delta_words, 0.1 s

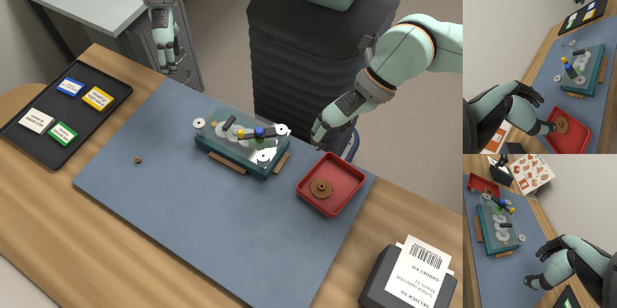R -179 554 563, 0 100 0, -7 0 -100, 39, tips 13 13 104, 18 66 106, 3 65 105. L 131 568 357, 0 100 0, 88 0 47, 40, tips 13 -13 105, 18 -65 105, 3 -65 105. Base. Camera 1558, -8 86 50, 100 10 0

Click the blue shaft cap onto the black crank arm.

R left 5 down 1 away 3 cw 1 open 1t500500500i501500500m500500500 L right 0 open 1t500500500i500500500m499500500 B500500500
